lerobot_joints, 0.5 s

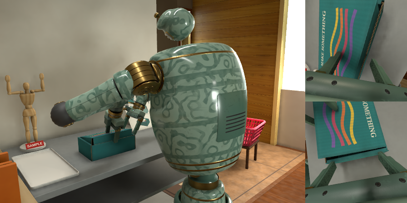R joints 120 1 -146 91 -12 17 103, 499 33 808, 1 51 -86, 100 -3 0, 108. L joints 66 48 -76 132 78 -109 22, 438 176 821, 37 -2 -93, -93 2 -37, 75. Torso joints 253. Base. Camera -623 766 1209, 77 -62 -18, -63 -78 -2
{"right_j1.pos": 119.8, "right_j2.pos": 1.5, "right_j3.pos": -146.2, "right_j4.pos": 91.3, "right_j5.pos": -11.9, "right_j6.pos": 17.0, "right_j7.pos": 103.4, "right_grip.pos": 98, "left_j1.pos": 65.5, "left_j2.pos": 48.5, "left_j3.pos": -75.8, "left_j4.pos": 131.6, "left_j5.pos": 77.7, "left_j6.pos": -109.1, "left_j7.pos": 22.0, "left_grip.pos": 68, "t1.pos": 252.5, "forward.pos": 0.0, "left.pos": 0.0, "turn_left.pos": 0.0}

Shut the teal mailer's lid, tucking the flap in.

{"right_j1.pos": 125.9, "right_j2.pos": 11.4, "right_j3.pos": -146.6, "right_j4.pos": 106.7, "right_j5.pos": -52.0, "right_j6.pos": 6.2, "right_j7.pos": 136.1, "right_grip.pos": 27, "left_j1.pos": 66.7, "left_j2.pos": 47.5, "left_j3.pos": -76.0, "left_j4.pos": 127.4, "left_j5.pos": 85.6, "left_j6.pos": -108.9, "left_j7.pos": 19.5, "left_grip.pos": 68, "t1.pos": 252.8, "forward.pos": 0.1, "left.pos": 0.1, "turn_left.pos": 0.0}
